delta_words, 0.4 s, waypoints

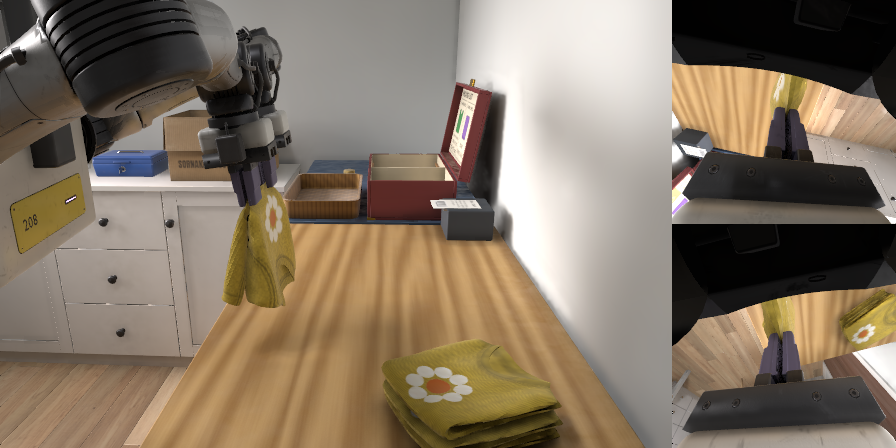R -128 190 735, 14 99 -1, 98 -14 -10, 3. L -116 190 841, 14 99 -1, -98 14 10, 3. Base. Camera 427, 0 31 95, 100 1 0

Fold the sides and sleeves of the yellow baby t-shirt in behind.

R right 1 tipaway 0 close 3 L right 1 tipaway 0 close 3 B511617474
